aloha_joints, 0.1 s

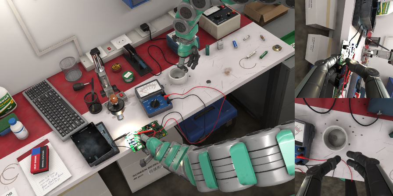R joints 25 14 -16 18 27 21 103, 687 -280 85, 3 0 -100, -45 -89 -2, 13, tips 0 -16 145, 12 14 147, -12 14 147. L joints -19 16 30 27 -47 -9 157, 773 77 6, 73 -41 -54, 47 -26 84, 0, tips 0 10 144, 12 -4 147, -12 -4 147. Camera 350 669 1069, 34 -57 -75, -93 -34 -16
[-0.327, 0.288, 0.520, 0.471, -0.815, -0.149, 2.743, 0.00, 0.000, 0.010, 0.144, 0.012, -0.004, 0.147, -0.012, -0.004, 0.147, 0.432, 0.251, -0.286, 0.308, 0.468, 0.361, 1.799, 0.10, 0.000, -0.016, 0.145, 0.012, 0.014, 0.147, -0.012, 0.014, 0.147]

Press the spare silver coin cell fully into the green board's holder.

[-0.331, 0.288, 0.519, 0.470, -0.807, -0.148, 2.743, 0.00, 0.000, -0.011, 0.132, 0.012, 0.016, 0.136, -0.012, 0.015, 0.136, 0.381, 0.222, -0.265, 0.364, 0.501, 0.326, 1.715, 0.10, 0.000, -0.016, 0.145, 0.012, 0.015, 0.147, -0.012, 0.014, 0.147]
